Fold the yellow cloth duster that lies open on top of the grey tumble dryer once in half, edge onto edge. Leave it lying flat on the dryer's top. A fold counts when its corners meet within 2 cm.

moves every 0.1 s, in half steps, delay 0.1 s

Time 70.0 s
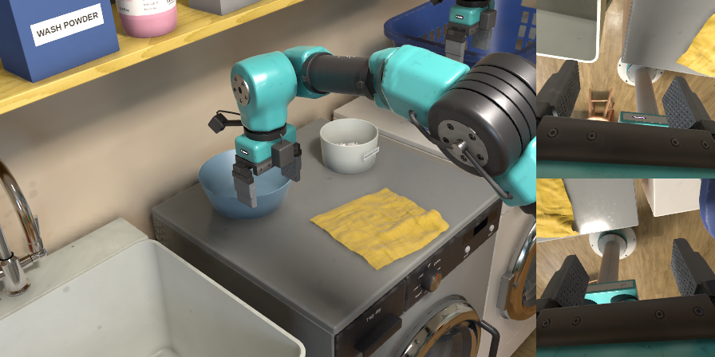C533 R601642575501600500570499571094 L494658476500600499571500570094

hold
R497504494500494500500 L504504500500508500500
R494512485500484500493 L512508503500520500493
R489524471500476500500 L525514509500530500500
R484538452500470500492 L539522513500536500492
R479546439500466500500 L550532516500540500500
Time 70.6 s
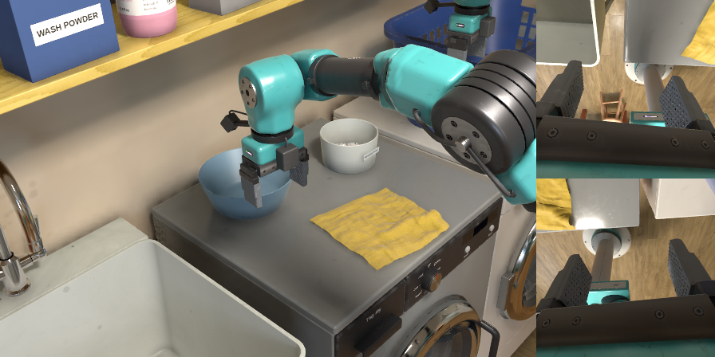C533 R599646570501600500560499580083 L498661477500600499582500557083

R476552433500462500493 L560540519500544500493
R476558431500460500500 L564544522500548500500
R475560426500458500492 L566544522500552500492
R474562428500456502500 L564546522500554500500
R474562430500456502493 L566546522502554500493
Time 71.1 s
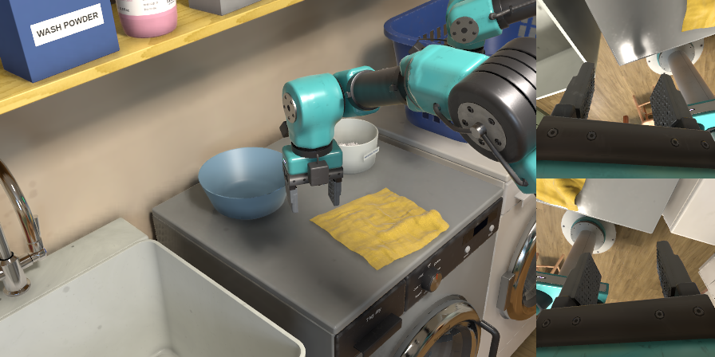C533 R593662551501600501527499596064 L515672482500600499599500516064

R476564433498454500500 L564550522502556500500
R476566433498454500492 L562550522500556500492
R477570437500456500500 L560554521500554500500
R479570441500456500493 L558554519500552500493
R482574447500458502500 L552558516500550500500
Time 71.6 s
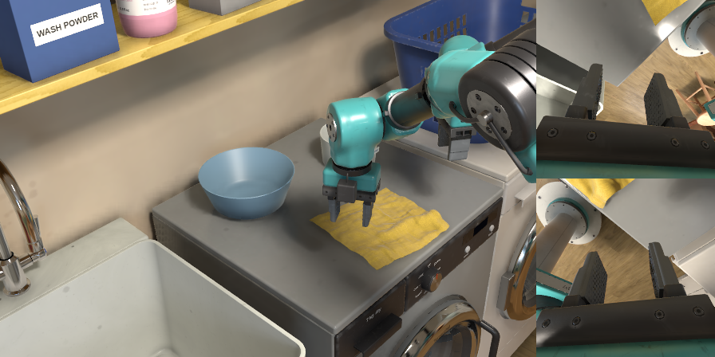C533 R587680533501600500484500599045 L532686488500600500593500464045

R482580449500460502500 L550564516500550500500
R487578460500464500500 L539562513500544500500
R489574471500466500500 L525556509500540500500
R494562483500470500500 L515546506500538500500
R497542492500474500500 L506532501502532500500
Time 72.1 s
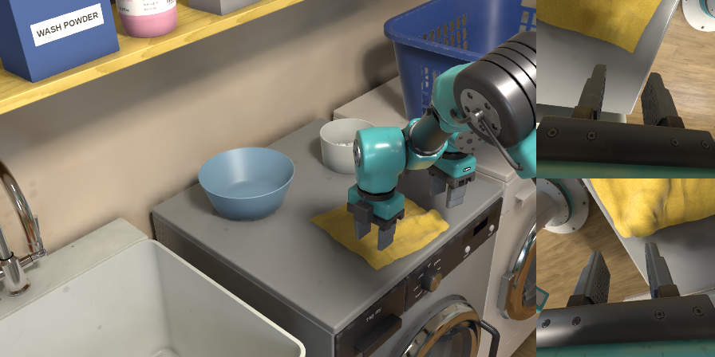C533 R583701522500600500449500586042 L542703492500600499569500427042

R498522498500482502500 L502516500502520500500
R500508500 L500506500500508500500
hold
hold
L500500500
R502504500 L502504500
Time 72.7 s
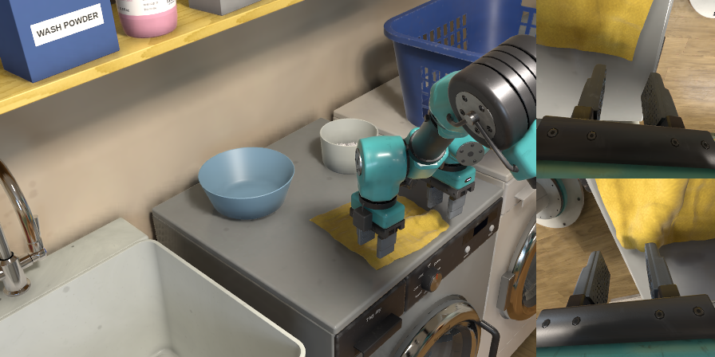C533 R583706521500600500441500581042 L543706492500600500559500419042

R504510498 L502510502
R504520498500498500500 L504518502500498500500
R504528498 L504526502
R502536500500498500500 L504534502500498500500
R500540504 L502540502
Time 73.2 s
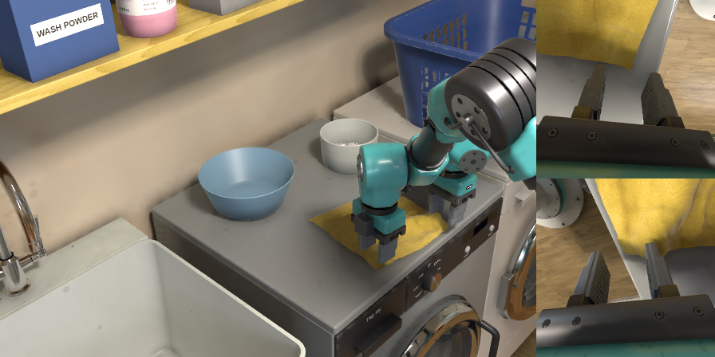C533 R583711521500600500440500580042 L544710493500600500560500420042

R497536508500498500500 L502536500500498500500
R495528507 L502530500
R495522505 L500524500
R498520502 L500520500
R500512500 L500512500
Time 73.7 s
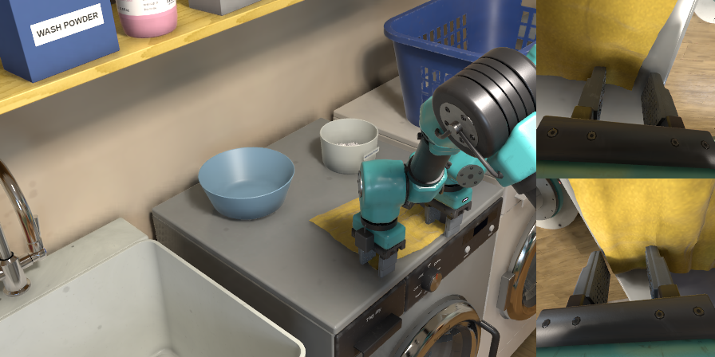C533 R582719523500600500439500579042 L544719493500600500561500421042

R500510500
hold
hold
hold
R498508502498500498492 L498506504498500498492
R495508505498500498483 L495504505498500498483
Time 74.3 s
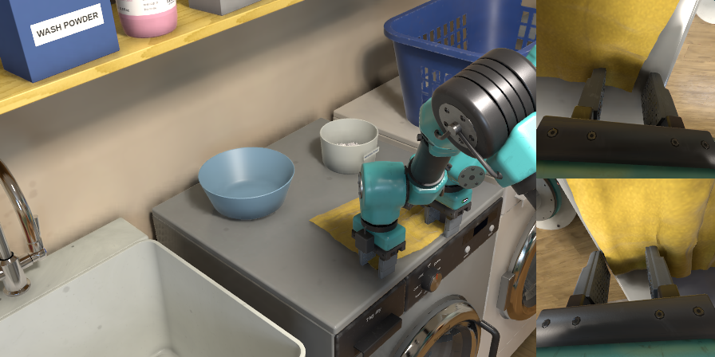C533 R582719523499600501439499579042 L544719493499600500561501421041

R495506507 L495504505
R497508506498500500490 L495506507500500500490
R495508507498500500490 L495506507
R495506505498500500491 L495504505498500500491
R495506507 L493504507
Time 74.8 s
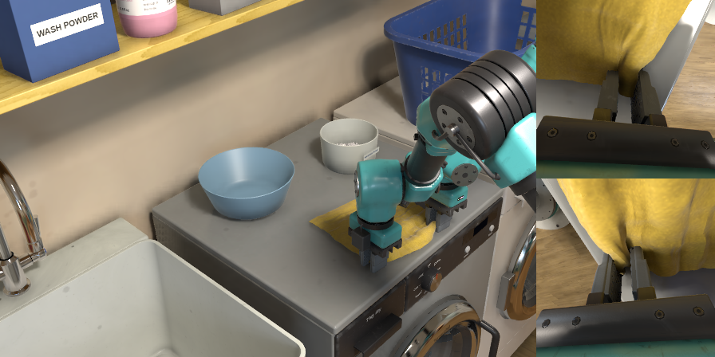C533 R581719525500600501439499579010 L542719495500600501561501421013

R495506505498500498497 L495504507
R498504504 L495502505
R500502502500500500506 L498500502
R500494502 L498490502
R498480504 L498478504
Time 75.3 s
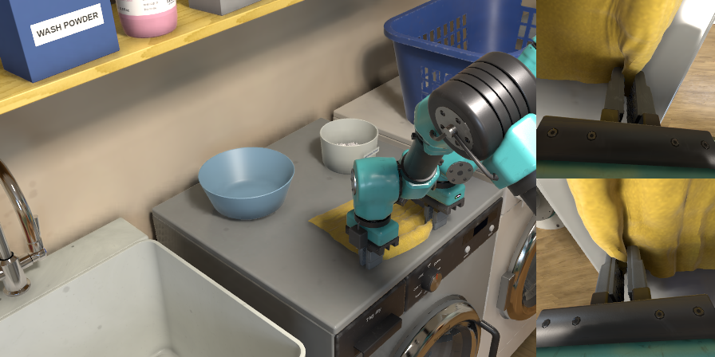C533 R580719526500600500439500579009 L541719496500600500561500421008

R491462511500500500497 L493462511
R483448520 L485448520
R476444529500498500505 L478446530
R471448537 L471448539
R467462542 L469462543
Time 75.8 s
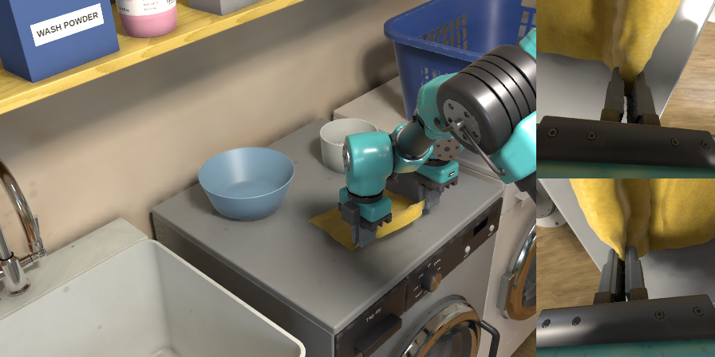C533 R576707531500600500439500579009 L537707502500600500561500421008

R466474544500502500497 L469474543
R474486535 L474486535
R483494522500500500504 L483494522
R491500511 L491500511
hold
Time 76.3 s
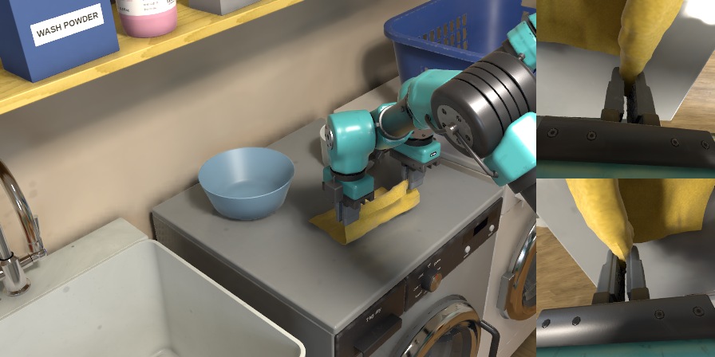C533 R569701540500600500439500579008 L531702511500600500561500421008

R500500500
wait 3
R495500505 L495500507502500498500
R490502513498502502500 L490500517
R485506524 L481506528500502498500
R478510536500502502500 L473510537502504498500
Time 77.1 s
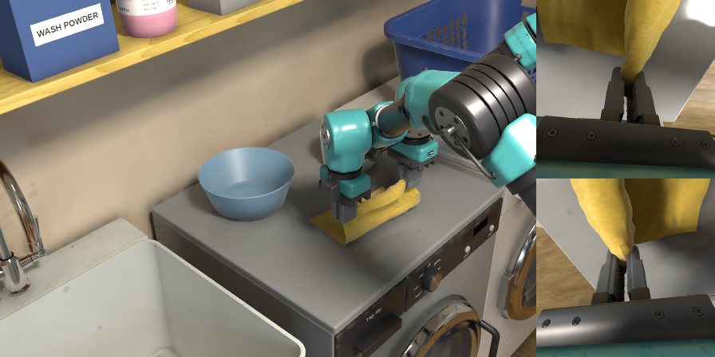C533 R567702541500600499439500580008 L529702512501600501561500421008

R473522539500504502500 L468520545502504498500
R473530541498504504500 L468528549502502498500
R475536537 L471536543502502498500
R480536530500502502500 L476536535502502498500
R485532520500502502500 L483534524500502498500
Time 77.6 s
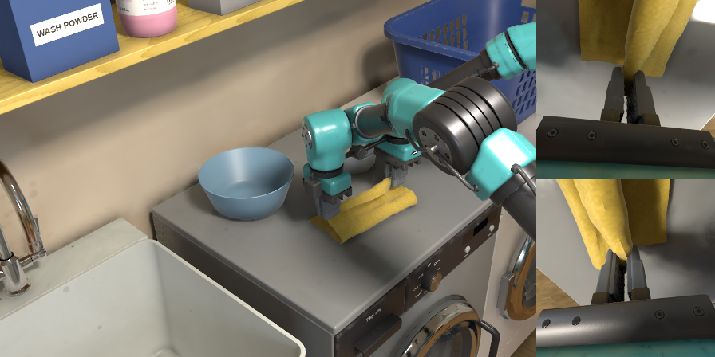C533 R561708552497600498441500581008 L521708524503600502559500419008

R493522511500502504500 L490524513502502498500
R497510506 L495512505
hold
hold
hold
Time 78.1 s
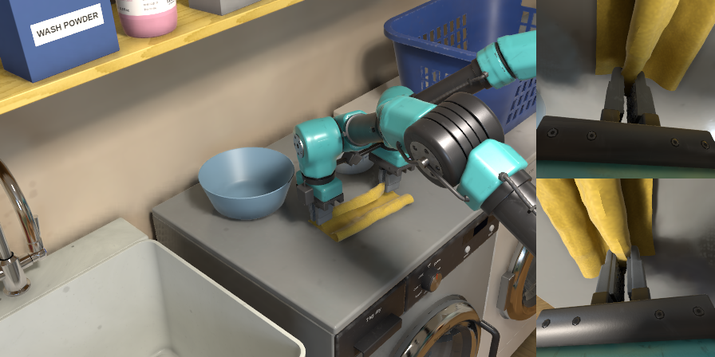C533 R559713555495600497442500582008 L519713527504600503558500418008

R498498504500500500518 L497498506500500500518
R493498507498500500540 L495496509500500500540
R491492511498500500538 L492492513500500500540
R492484513500500500540 L490484513500500500540
R497468510502500500532 L493468507500500500536
R504452502500500500536 L496450498500500500540
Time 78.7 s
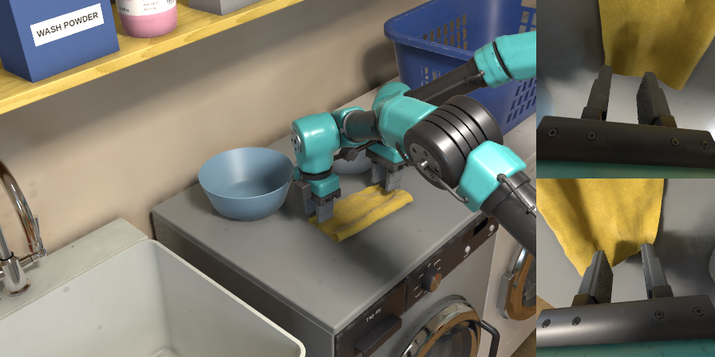C533 R557711557496600497442500582040 L517711530504600503558500418036

R514434498 L496434483
R527426495500500500530 L495426473500500500534
R537422492 L492422463
R543426493500500498519 L491428455498500500523
R543438493 L491440455
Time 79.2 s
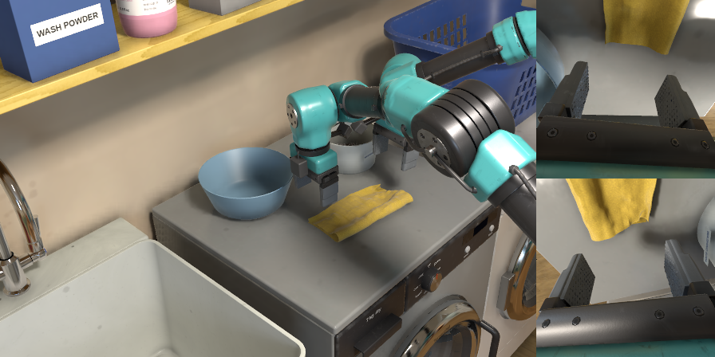C533 R563693556495600497443500582085 L516693525504600504558501418081

R543450491 L493450457
R531466494 L496466469
R519478496 L496478479
R508492499
hold
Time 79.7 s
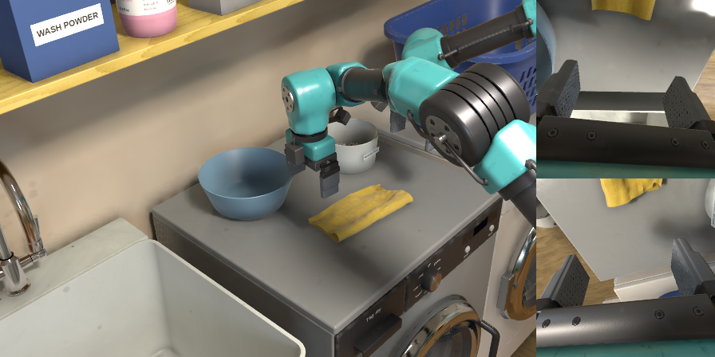C533 R572681555496600497443500582094 L514682515504600503558500418094

L500500500
R500500500
hold
hold
hold
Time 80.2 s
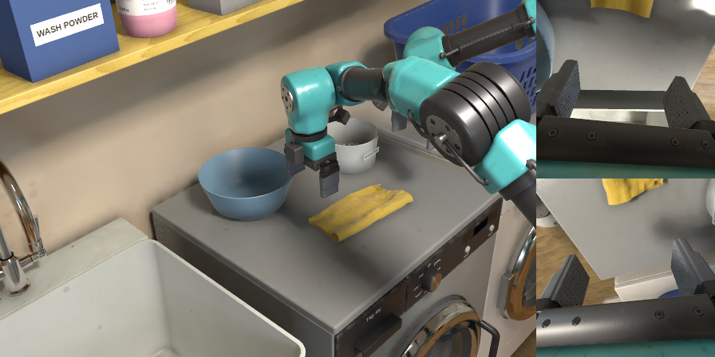C533 R572681555496600497442500582094 L514681515504600503558500418094

hold
hold
hold
hold
hold
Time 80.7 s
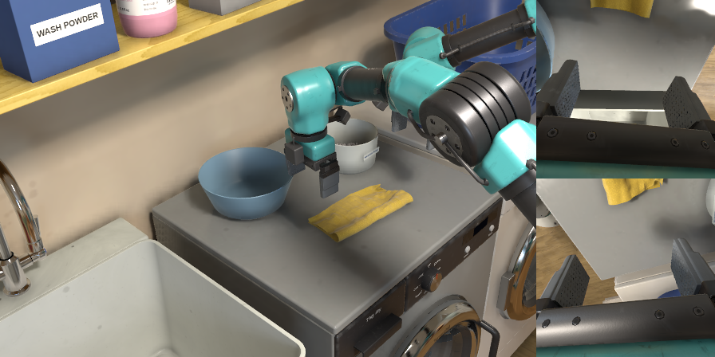C533 R572681555496600497442500582094 L514681515504600503558500418094

done
